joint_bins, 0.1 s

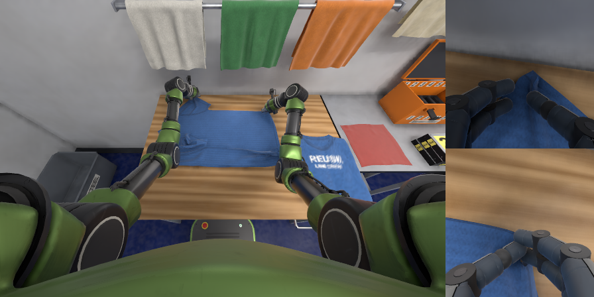R joints 11 31 81 38 -98 67, 735 -272 859, 51 -7 -86, 16 -97 18, 0, tips 0 -2 141, 12 3 144, -12 7 146. L joints 0 41 62 31 -67 77, 848 197 869, 62 20 -76, 13 -98 -15, 13, tips 0 16 145, 12 -14 147, -12 -14 147. Torso joints 525. Base. Head 0 60. Camera 102 0 1513, 50 0 -87, 0 -100 0

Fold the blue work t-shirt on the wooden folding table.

128 128 128 128 128 128 0 128 128 128 128 128 128 128 128 128 127 130 126 122 129 140 43 128 129 128 128 127 128 128 126 128 128 128 128 128 128 128
